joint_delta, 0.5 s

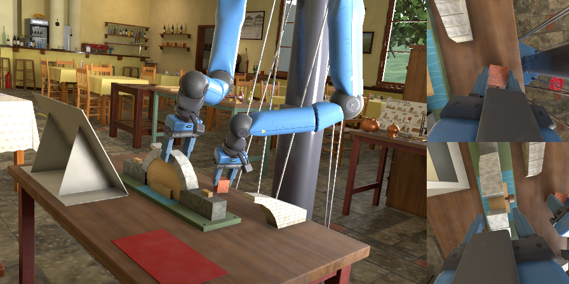R joints -37 12 87 -14 -109 124, 425 -21 941, 0 -29 -96, -100 0 0, 64. L joints -36 -18 98 27 -73 -79, 234 -17 841, -15 -43 -89, -94 33 0, 40. Torso joints 824. Base. Camera 1118 947 1227, -64 -74 -20, -77 64 8

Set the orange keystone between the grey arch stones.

R493502544493466487500 L499500500500500501489 B500500500
